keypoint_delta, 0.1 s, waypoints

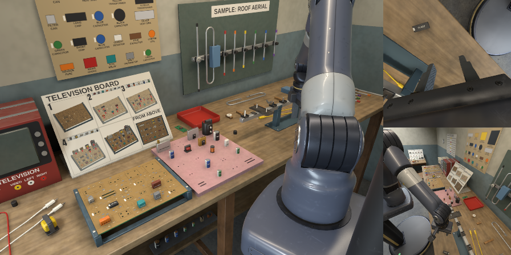R 403 486 955, 0 100 0, 6 0 -100, 50. Base. Camera 564, -2 47 88, 100 4 0

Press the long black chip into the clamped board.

R544511527502499501503499501 B500501500
